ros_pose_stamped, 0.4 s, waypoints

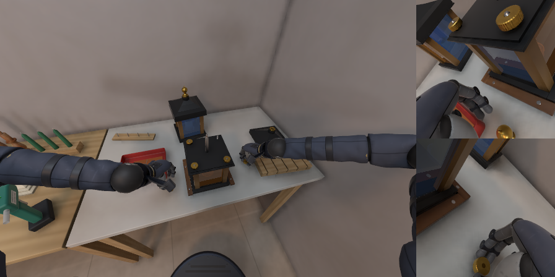R 548 -188 19, 0 0 -100, 89 45 0, 18, tips 15 29 124, 24 62 125, 6 63 125, -10 43 56, -22 42 51. L 411 161 77, 0 0 -100, -97 26 0, 40, tips 15 -19 124, 24 -74 125, 6 -74 125, -10 -40 66, -21 -39 60. Base. Head 0 45. Camera 132 0 590, 71 0 -70, 0 -100 0
right_pose: {position: {x: 0.5480, y: -0.1879, z: 0.0192}, orientation: {x: 0.523, y: 0.853, z: 0.000, w: 0.001}}
right_gripper: {position: 0.0180}
right_thumb: {thumb_x: 0.0148, thumb_y: 0.0295, thumb_z: 0.1239}
right_index: {index_x: 0.0241, index_y: 0.0625, index_z: 0.1254}
right_middle: {middle_x: 0.0061, middle_y: 0.0626, middle_z: 0.1253}
right_ring: {ring_x: -0.0100, ring_y: 0.0433, ring_z: 0.0559}
right_little: {little_x: -0.0221, little_y: 0.0422, little_z: 0.0509}
left_pose: {position: {x: 0.4113, y: 0.1605, z: 0.0772}, orientation: {x: -0.609, y: 0.793, z: 0.000, w: 0.003}}
left_gripper: {position: 0.0397}
left_thumb: {thumb_x: 0.0150, thumb_y: -0.0193, thumb_z: 0.1244}
left_index: {index_x: 0.0237, index_y: -0.0742, index_z: 0.1252}
left_middle: {middle_x: 0.0059, middle_y: -0.0739, middle_z: 0.1253}
left_ring: {ring_x: -0.0101, ring_y: -0.0404, ring_z: 0.0664}
left_little: {little_x: -0.0212, little_y: -0.0390, little_z: 0.0598}
base: {forward: 0.0000, left: 0.0000, turn_left: 0.000}
head: {pan: 0.001, tilt: 0.782}

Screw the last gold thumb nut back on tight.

right_pose: {position: {x: 0.5482, y: -0.1788, z: 0.0815}, orientation: {x: 0.446, y: 0.895, z: -0.001, w: -0.001}}
right_gripper: {position: 0.0041}
right_thumb: {thumb_x: 0.0147, thumb_y: 0.0347, thumb_z: 0.1230}
right_index: {index_x: 0.0230, index_y: 0.0599, index_z: 0.1249}
right_middle: {middle_x: 0.0061, middle_y: 0.0591, middle_z: 0.1238}
right_ring: {ring_x: -0.0100, ring_y: 0.0423, ring_z: 0.0574}
right_little: {little_x: -0.0211, little_y: 0.0412, little_z: 0.0519}
left_pose: {position: {x: 0.4111, y: 0.1609, z: 0.0771}, orientation: {x: -0.608, y: 0.794, z: 0.001, w: 0.004}}
left_gripper: {position: 0.0395}
left_thumb: {thumb_x: 0.0152, thumb_y: -0.0196, thumb_z: 0.1244}
left_ring: {ring_x: -0.0102, ring_y: -0.0406, ring_z: 0.0662}
left_little: {little_x: -0.0208, little_y: -0.0389, little_z: 0.0598}
base: {forward: 0.0000, left: 0.0000, turn_left: -0.001}
head: {pan: 0.002, tilt: 0.783}
